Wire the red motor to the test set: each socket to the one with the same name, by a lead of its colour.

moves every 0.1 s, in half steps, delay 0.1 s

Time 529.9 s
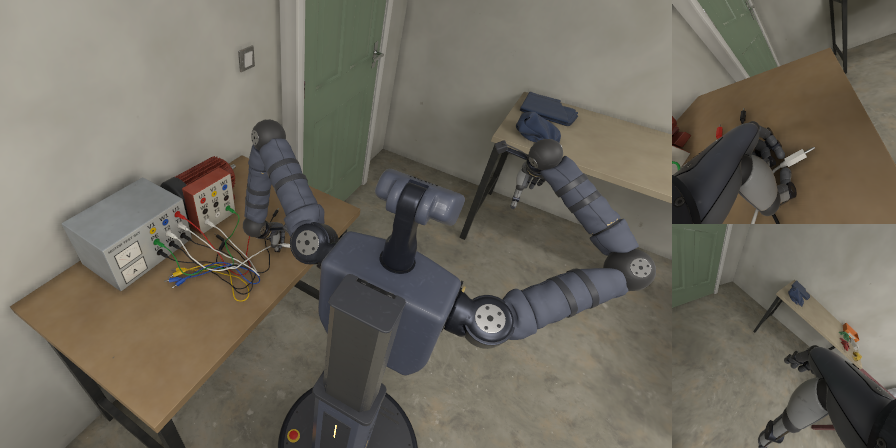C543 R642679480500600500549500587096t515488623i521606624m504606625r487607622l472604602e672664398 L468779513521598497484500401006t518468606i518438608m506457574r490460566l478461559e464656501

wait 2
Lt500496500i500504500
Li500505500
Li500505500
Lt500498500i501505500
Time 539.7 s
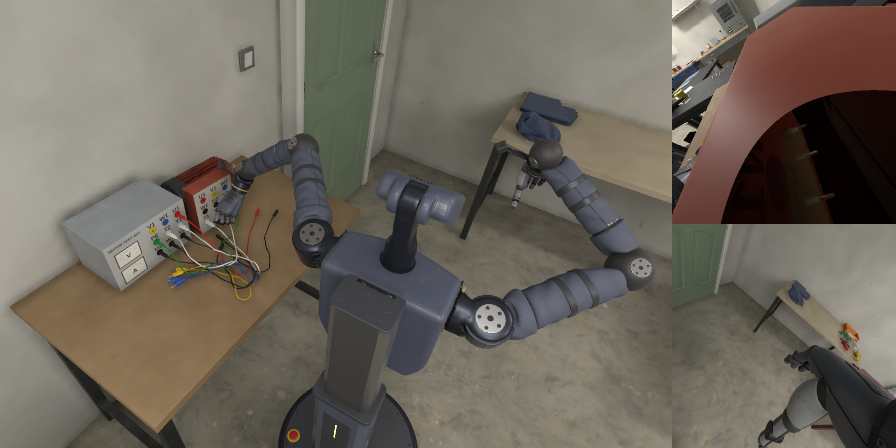C543 R642679480500600500549500587096t515488623i521606624m504606625r487607622l472604602e672664398 L414769533485599507546500589006t518468606i518437608m507456574r490460566l478461559e485673515

Le466478485
hold
hold
hold
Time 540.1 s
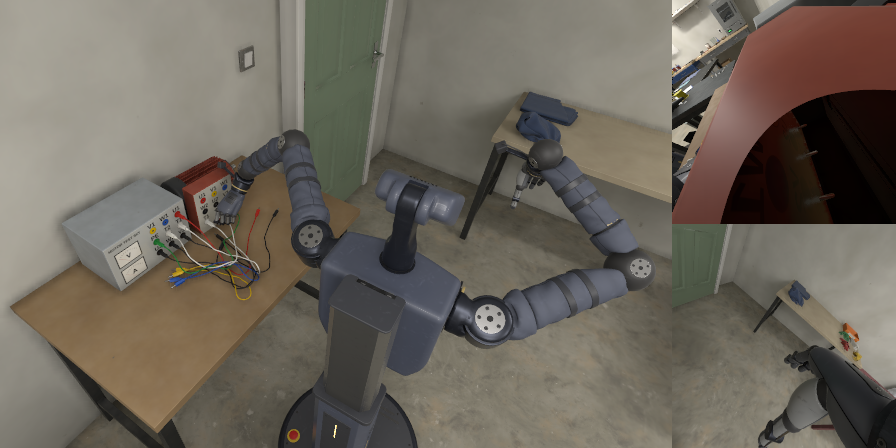C543 R642679480500600500549500587096t515488623i521606624m504606625r487607622l472604602e672664398 L414769533485599508546500589006t518468606i518437608m507456574r490460566l478461559e480670513

L505486494
L512472489499502502500
L527468486500512500500
L541472484500522500500
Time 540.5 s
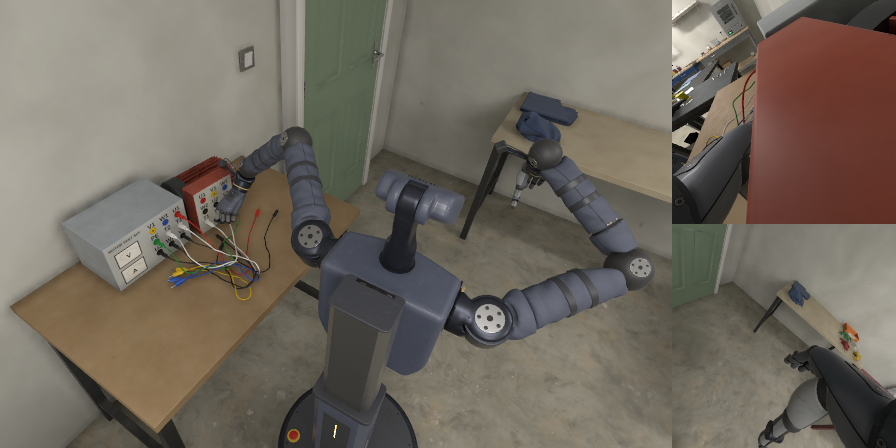C543 R642679480500600500549500587096t515488623i521606624m504606625r487607622l472604602e672664398 L417765532485599508549500587006t518468606i518437608m507456574r490460566l478461559e484665512

L546480491502530501500
L544490502502536501500
L541496510500538500500
L537498512500538500500
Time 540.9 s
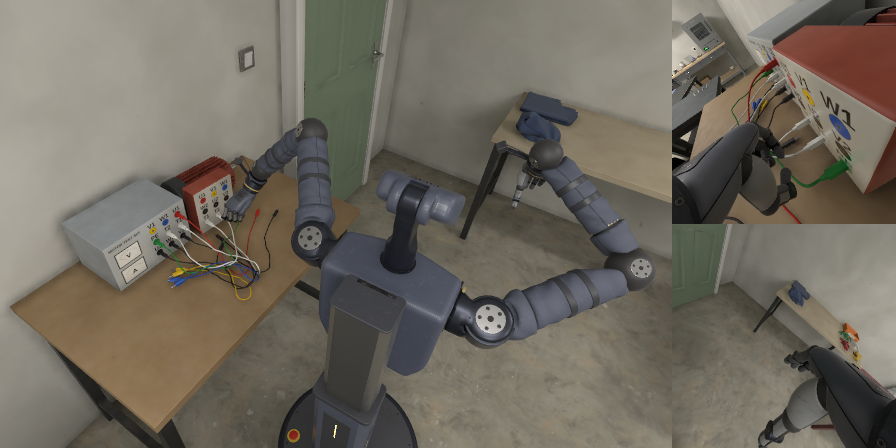C543 R642679480500600500549500587096t515488623i521606624m504606625r487607622l472604602e672664398 L426762531487598512569500572006t518468606i518437608m507456574r490460566l478461559e495658510

L534500512500538500500
L534498512502538501500
L533498513503538500500
L533498513501538498500
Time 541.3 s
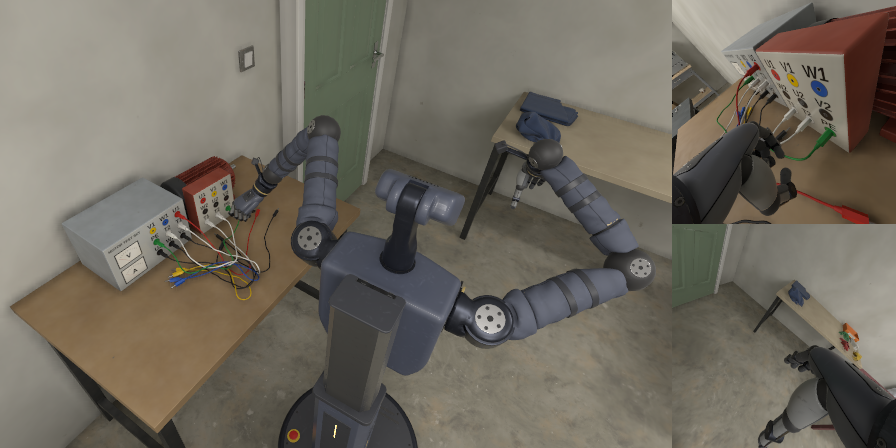C543 R642679480500600500549500587096t515488623i521606624m504606625r487607622l472604602e672664398 L433762534490598516585500553006t518468606i518437608m507456574r490460566l478461559e502655509

L531500512500536500500
L531500512502536501500
L533500513502538501500
L533500513502538501500
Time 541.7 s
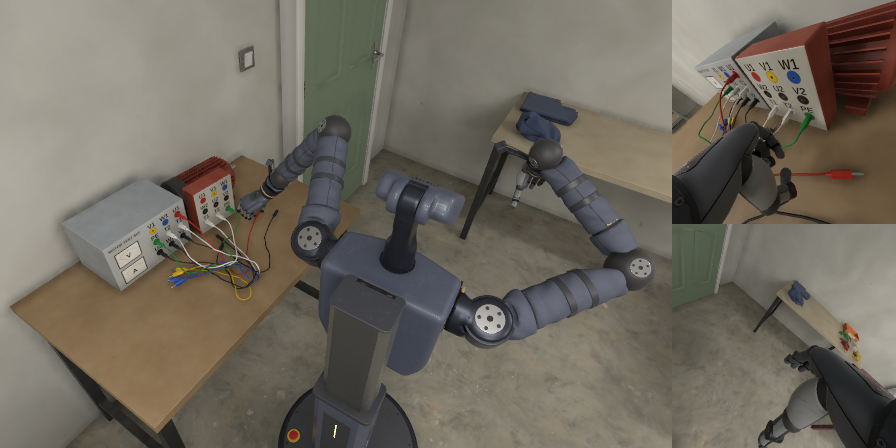C543 R642679480500600500549500587096t515488623i521606624m504606625r487607622l472604602e672664398 L440762537495598518596500528006t518468606i518437608m507456574r490460566l478461559e509654508

L531504512500538500500
L530506514501538498500
L530510514503538500500
L530514514502536501500
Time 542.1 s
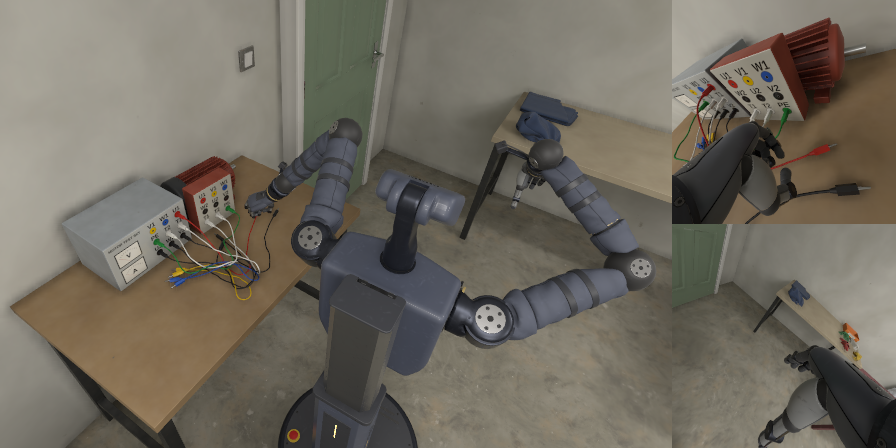C543 R642679480500600500549500587096t515488623i521606624m504606625r487607622l472604602e672664398 L448763540501598520600500496006t518468606i518437608m507456574r490460566l478461559e519656507

L536528516500530500500
L540538517500524500500
L531538512501518498500
L519530508501512498500
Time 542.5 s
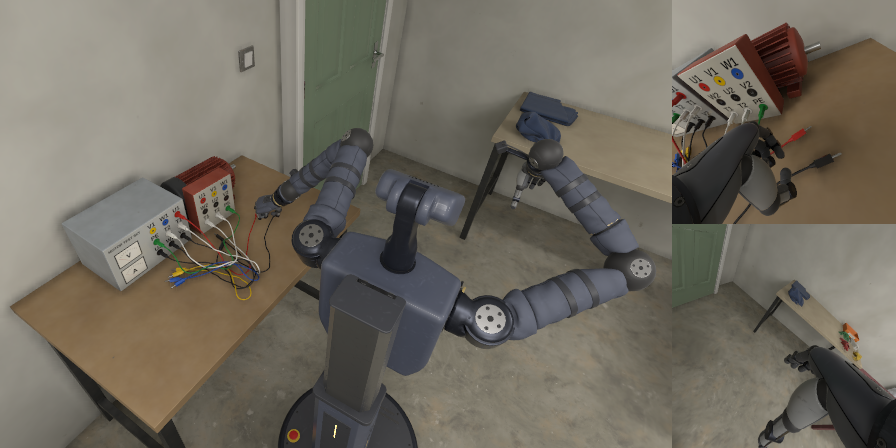C543 R642679480500600500549500587096t515488623i521606624m504606625r487607622l472604602e672664398 L456770543505598519597500477006t518468606i518437608m507456574r490460566l478461559e528666508

L507516503
hold
hold
hold
L500500500
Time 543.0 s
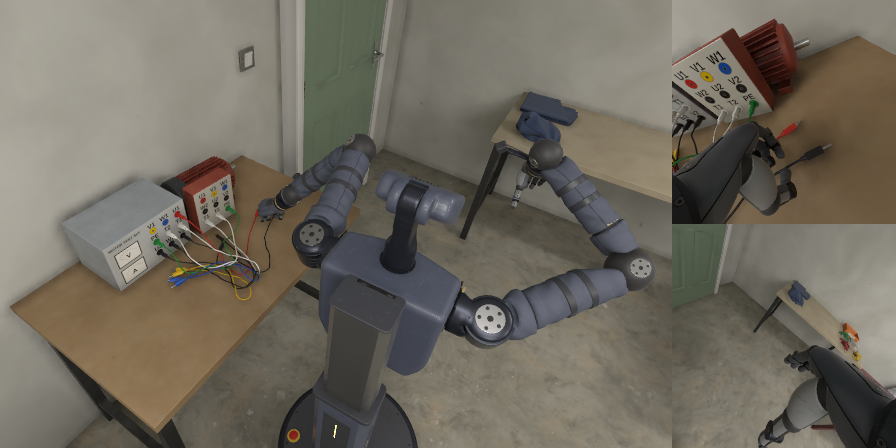C543 R642679480500600500549500587096t515488623i521606624m504606625r487607622l472604602e672664398 L457772544506598520597500475006t518468606i518437608m507456574r490460566l478461559e529668509

Le514512498
Le525522497
Le531530497
L500498500502500501500e532534495
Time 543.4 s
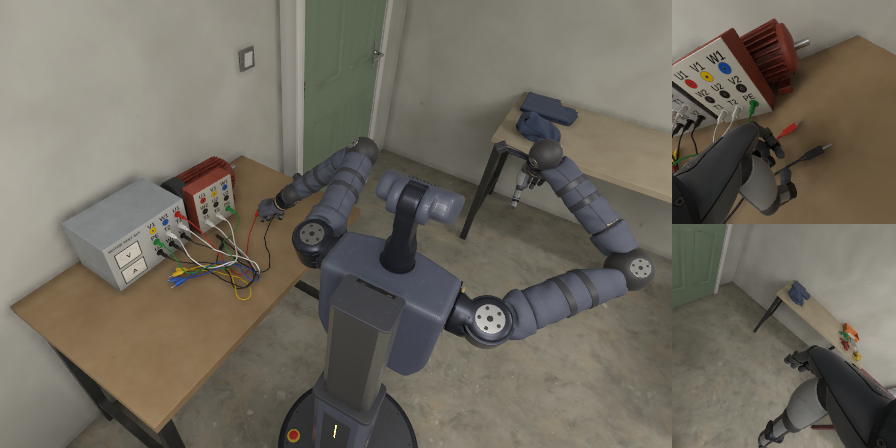C543 R642679480500600500549500587096t515488623i521606624m504606625r487607622l472604602e672664398 L457772544506598520597500475006t518468606i518437608m507456574r490460566l478461559e533672508

Le536542493
Le537550492
Le543560488
Le543568485
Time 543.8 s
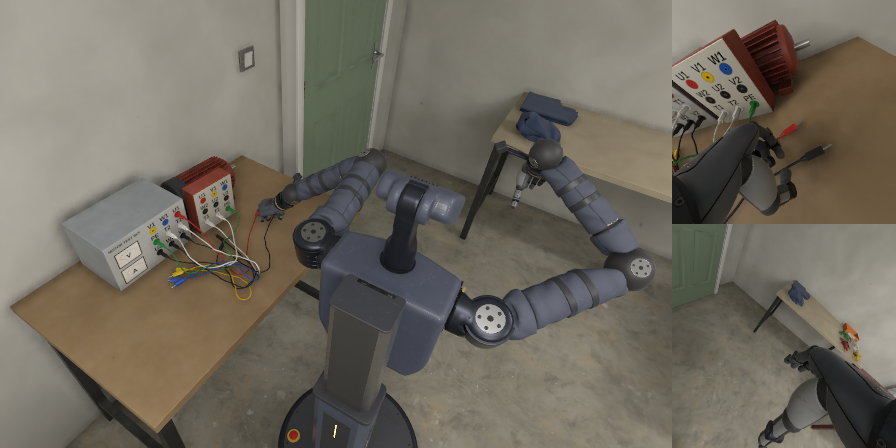C543 R642679480500600500549500587096t515488623i521606624m504606625r487607622l472604602e672664398 L457772544505598520597500475006t518468606i518437608m507456574r490460566l478461559e539679507

Le541580481
Le530566485
hold
L499498502500500500500
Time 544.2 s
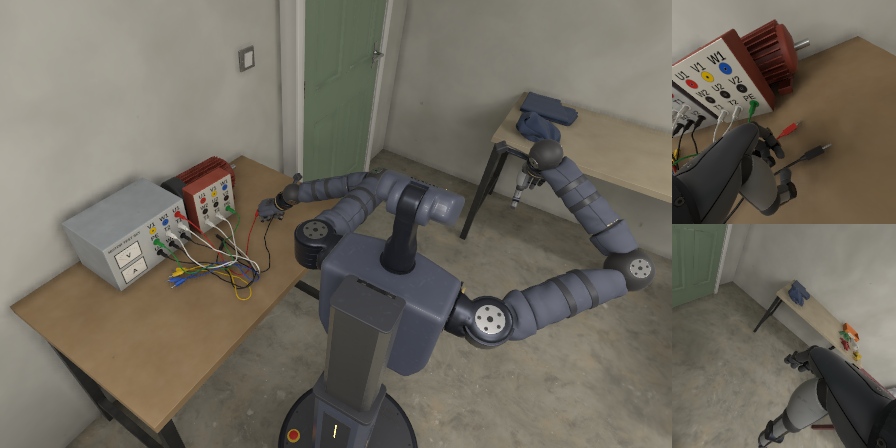C543 R643679480500600500549500587096t515488623i521606624m504606625r487607622l472604602e672665398 L457772544505598520597500475006t518468606i518437608m507456574r490460566l478461559e547694504

L500500500
hold
L500500500
L499502507500502500500
L499504517e489494507
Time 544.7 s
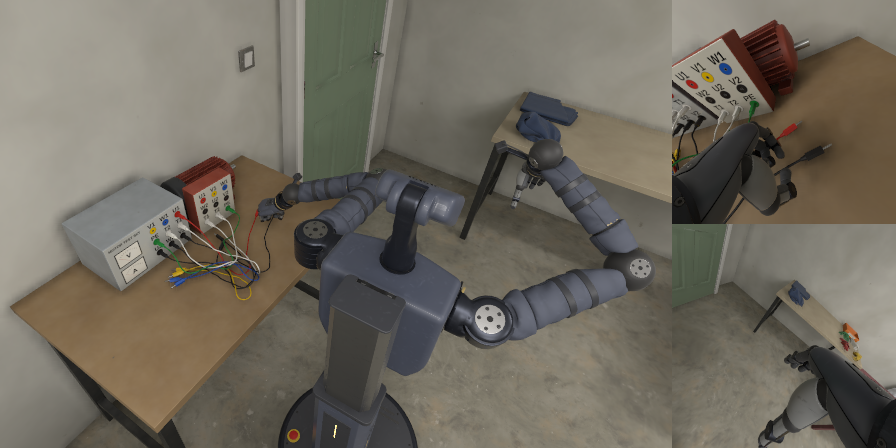C543 R642679480500600500549500587096t515488623i521606624m504606625r487607622l472604602e672665398 L457772544505598520597500474006t518468606i518437608m507456574r490460566l478461559e547694504

L500508526500504500500e483478512
L501512531500504500500e475474516
L501522524500504500500e475482516
L502528514e480492512
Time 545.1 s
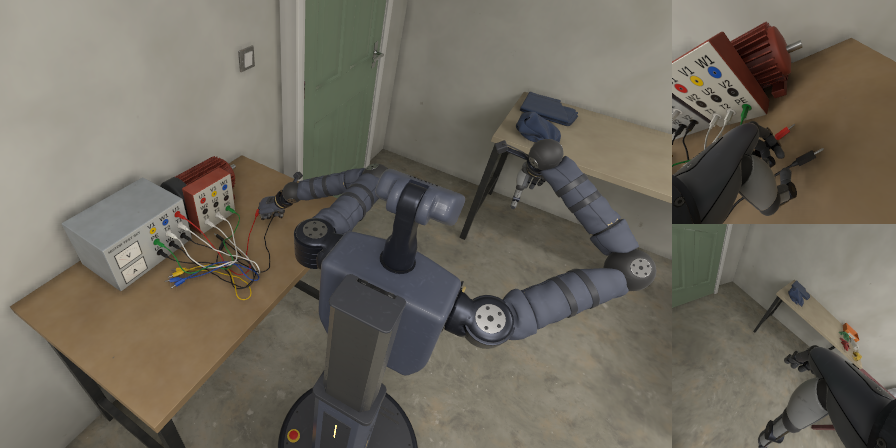C543 R642679480500600500549500587096t515488623i521606624m504606625r487607622l472604602e672664398 L457774550506598520596500472006t518468606i518437608m507456574r490460566l478461559e542690507

L501526506e485496509
L499520502e487500507
L500510500e492502504
Le500504500
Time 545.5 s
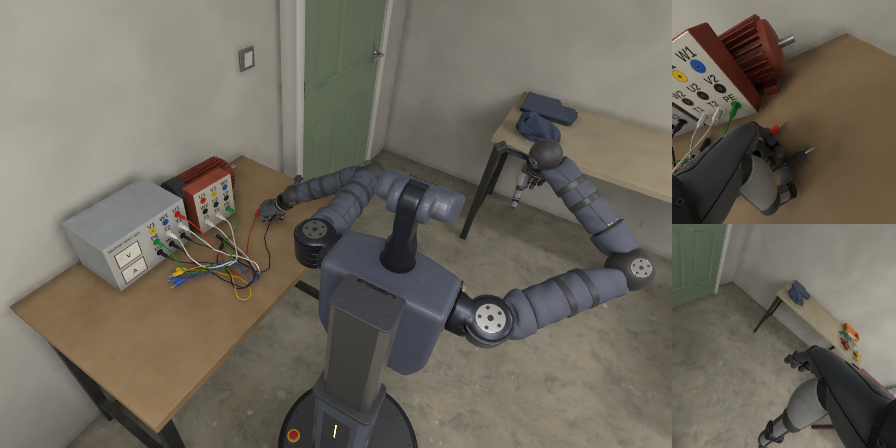C543 R642679480500600500549500587096t515488623i521606624m504606625r487607622l472604602e672664398 L457779551506598520596500471006t518468606i518437608m507456574r490460566l478461559e539690508

hold
Li500501500
Lt499499500i500502500
Lt500496500i501505500
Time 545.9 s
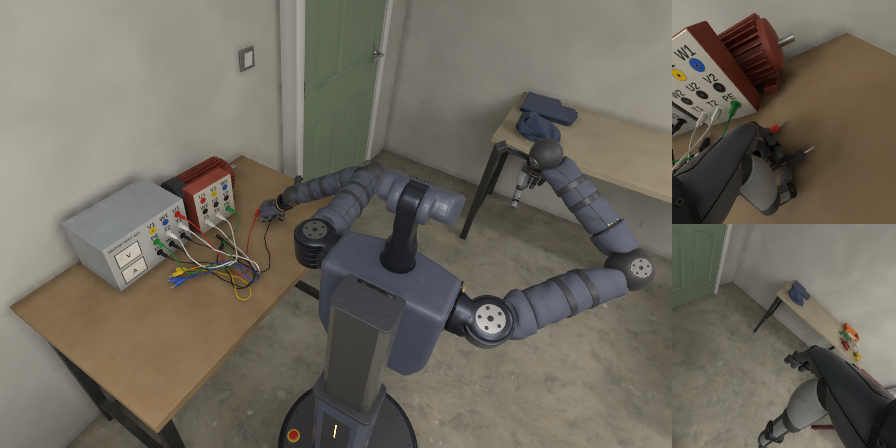C543 R642679480500600500549500587096t515488623i521606624m504606625r487607622l472604602e672664398 L457779551506598520596500471006t518468606i518438608m507456574r490460566l478461559e539690508

hold
Li500505500
Lt500498500i500505500
hold
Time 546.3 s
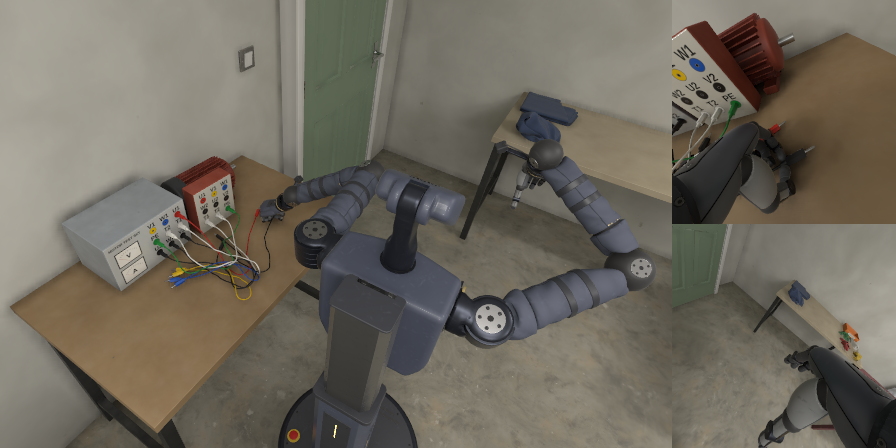C543 R642679480500600500549500587096t515488623i521606624m504606625r487607622l472604602e672664398 L457779551506598520596500471000t518465606i519443608m507456574r490460566l478461559e539690508

Lt500502500i500501500
Lt500496497i501505497m500500499r500500499l501500499
Lt501491495i502509494m500500497r500500497l501500497
L500502500t501488493i502511493
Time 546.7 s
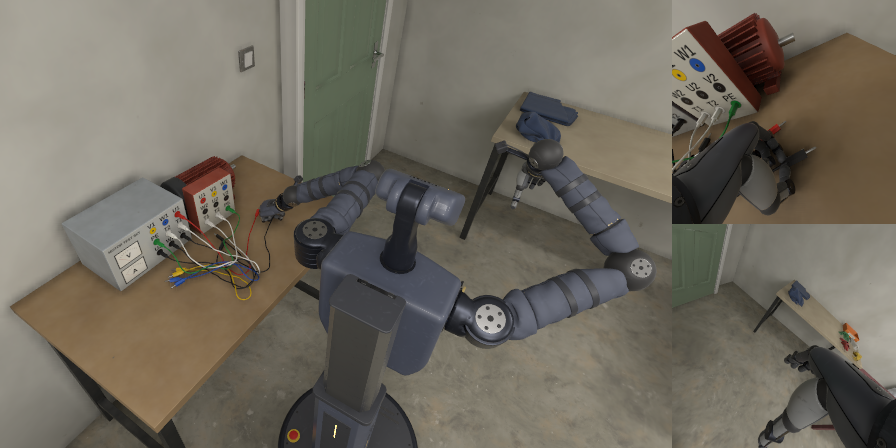C543 R642679480500600500549500587096t515488623i521606624m504606625r487607622l472604602e672664398 L457779551506598520596500471000t518464605i519446607m507456573r490460565l479461559e539690508

L500500500t501491496i502509495m500500497r500500497l501500497
L500488500t500495498i500505498m500500497r500500497e493478502
L498474499t500496499m500500497l500500498e488452503
L495456496501494498500m500500497r500500497l500500498
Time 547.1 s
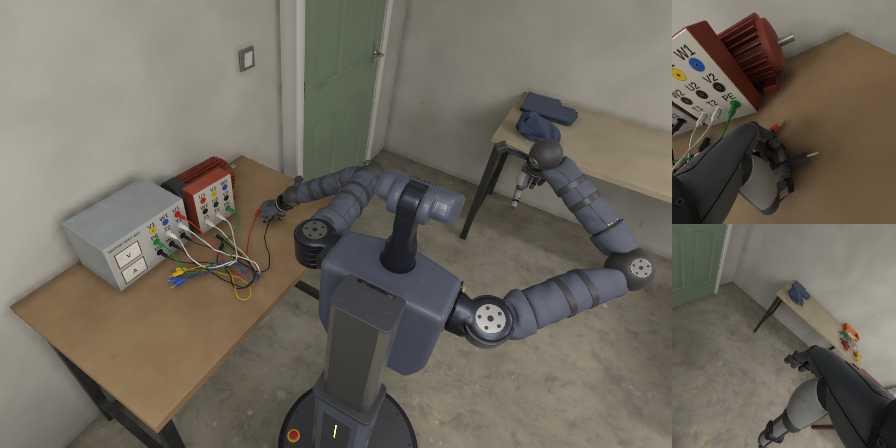C543 R642679480500600500549500587096t515488623i521606624m504606625r487607622l472604602e672664398 L457779551506598520596500471000t518463605i520446607m507456570r490460562l479460555e539689508

L494444495500488497500t501495498m500500497l500500498
L486446489498480496500i501506497m500500497r500499497l500499498
L477452484498476496500
L473460483501474496500m500500497l500499498e334354480
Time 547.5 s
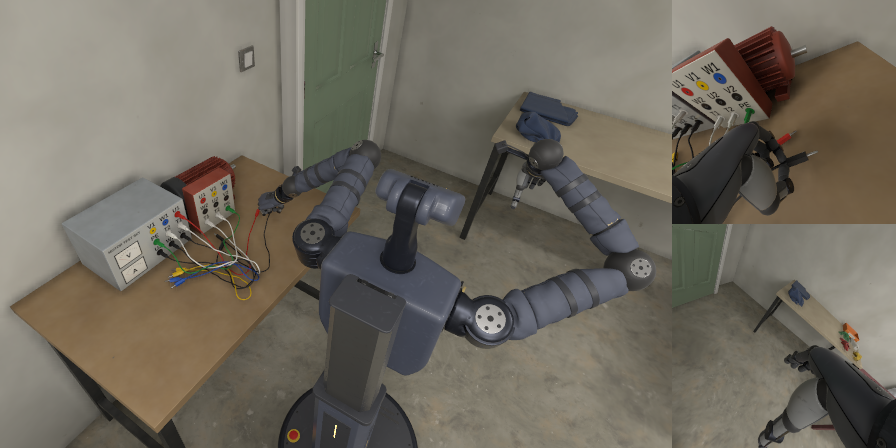C543 R643679480500600500549500587096t515488623i521606624m504606625r487607622l472604602e672664398 L455768549506598520598498480000t517463605i519446607m507456566r490460559l479460553e531669508

L477472487502470494500e333392471
L481484485498466493500t501494498m500499498r500499499l500499499e369438472
L484490485498464493500e407470479
L487492484498462493500e428484484
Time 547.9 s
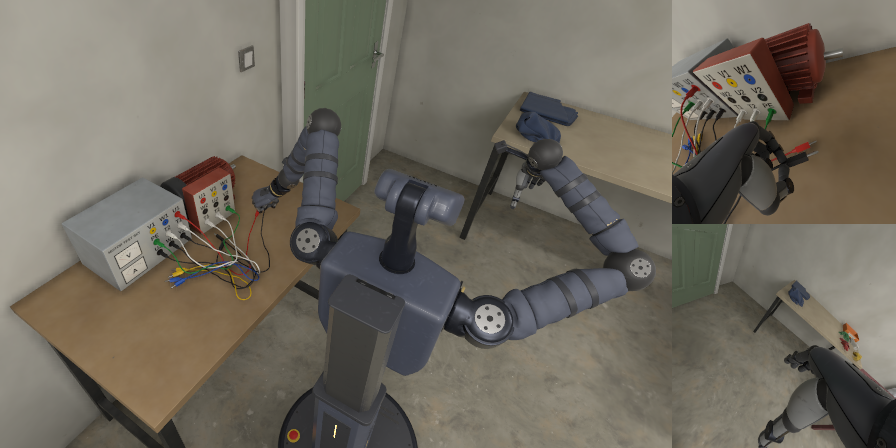C543 R642679480500600500549500587096t515488623i521606624m504606625r487607622l472604602e672664398 L450762546505598521600494505000t517463606i519446608m507455563r490459557l478459551e495645503

L484492485498462493500r500498499
L480492484498462493500
L478494485498464493500
L480494487499464494500
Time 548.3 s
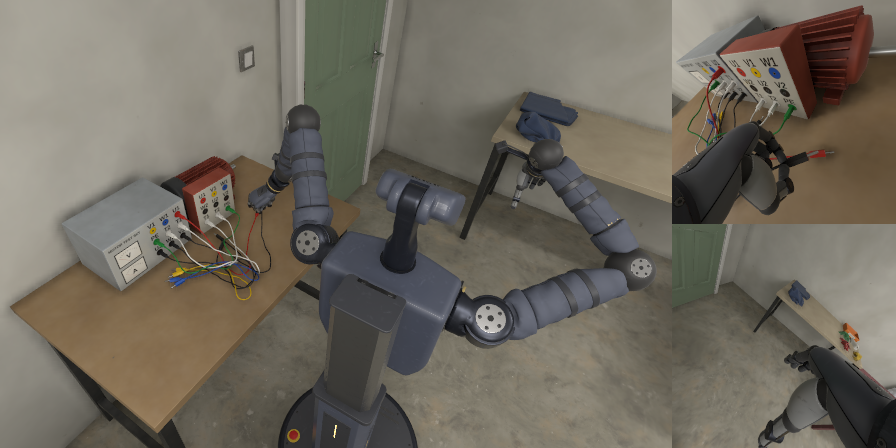C543 R642679480500600500549500587096t515488623i521606624m504606625r487607622l472604602e672664398 L446760543504598521594489533000t517463606i519446608m507455562r490457556l478458551e484644500

L481494485499462494500
L481494485499462494500
L481494485498464493500
L480492487498464493500
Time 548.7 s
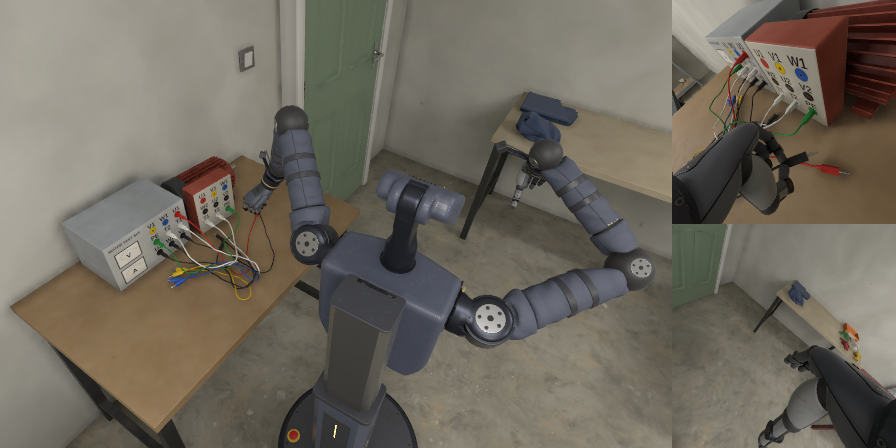C543 R642679480500600500549500587096t515488623i521606624m504606625r487607622l472604602e672664398 L442759539503598522581485557000t517463606i519446608m507455562r490457556l478458551e477644498

L481494485501464493500e463506488
L481494485499464494500
L481494485499464494500
L484494487499468494500
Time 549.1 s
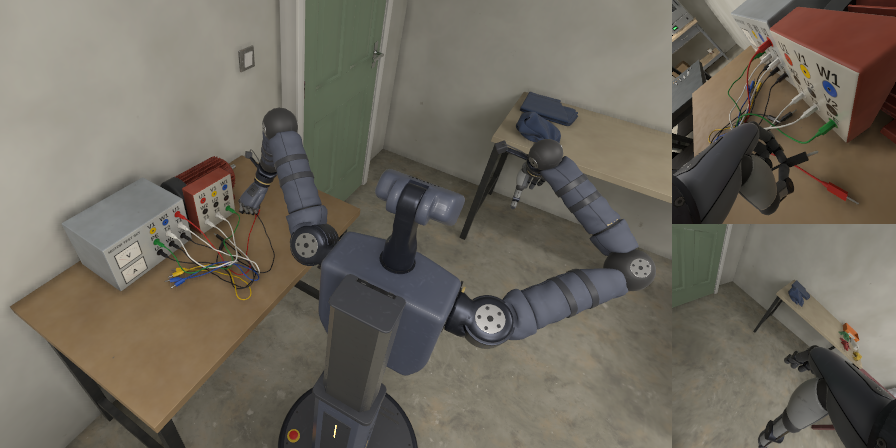C543 R642679480500600500549500587096t515488623i521606624m504606625r487607622l472604602e672664398 L438758536502598522562482577000t517463606i519446608m507455562r490457556l478458551e470646496

L488496490499474494500
L488496493498480496500
L491498492500486497500
L495498496500490500500
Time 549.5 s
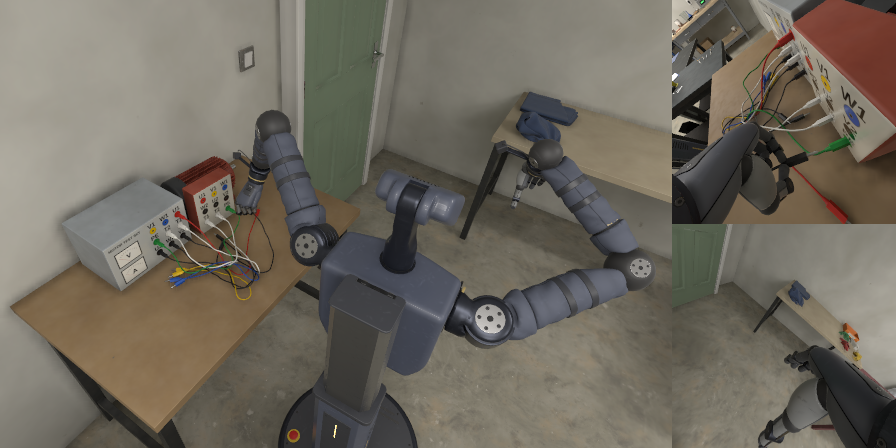C543 R642679480500600500549500587096t515488623i521606624m504606625r487607622l472604602e672664398 L435757534501598521546481587000t517463606i519446608m507455562r490457556l478458551e467647496

hold
L500500500
hold
hold
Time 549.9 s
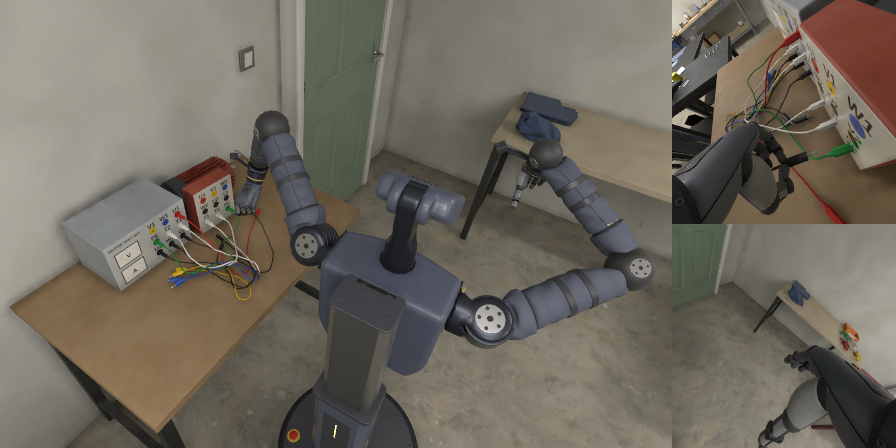C543 R642679480500600500549500587096t515488623i521606624m504606625r487607622l472604602e672664398 L435757534500598521543481588000t517463606i519446608m507455562r490457556l478458551e467647496

L491500505502502501500
L479500514503502503500
L471500520505504504500
L468500523503504505500
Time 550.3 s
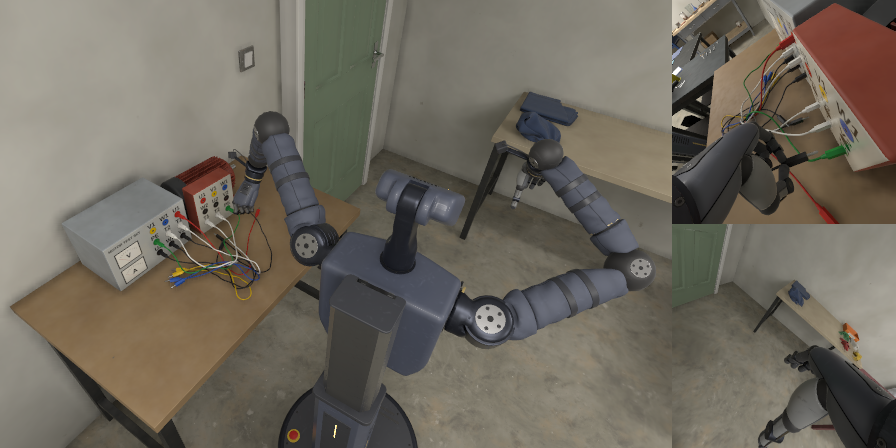C543 R642679480500600500549500587096t515488623i521606624m504606625r487607622l472604602e672664398 L432757536499597523545480587000t517463606i519446608m507455562r490457556l478458551e466648496

L470500522
L474500520502502501500
L480500515
L485500509502500501500
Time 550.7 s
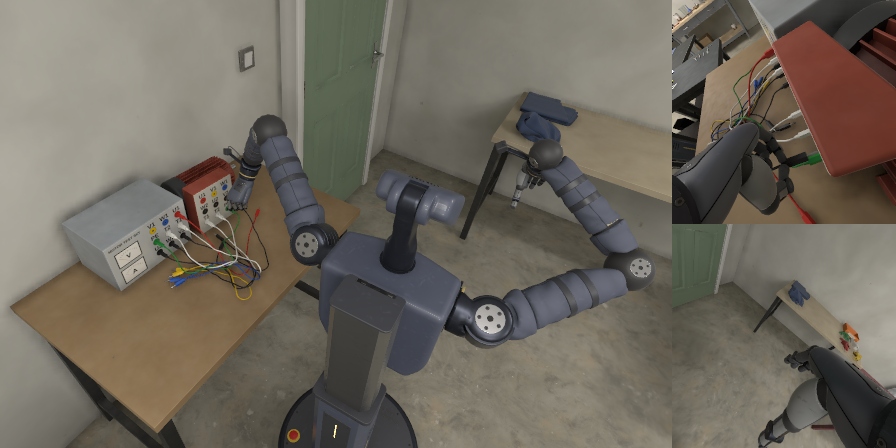C543 R642679480500600500549500587096t515488623i521606624m504606625r487607622l472604602e672664398 L425757541498597524547480586000t517463606i519446608m507455562r490457556l478458551e464652498

hold
L499500502
hold
hold
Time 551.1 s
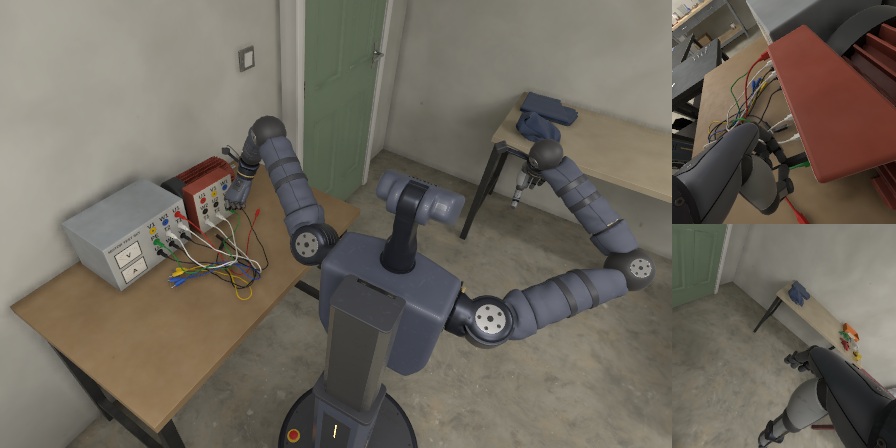C543 R642679480500600500549500587096t515488623i521606624m504606625r487607622l472604602e672664398 L425757541498597525547479586000t517463606i519446608m507455562r490457556l478458551e464652498

L495498503t502493497i502508496m500500501
L492498507t502488494i502511493r499500501
L490500510t503486492i503514491r499500500
L487500513t503483489i502517488e505508509
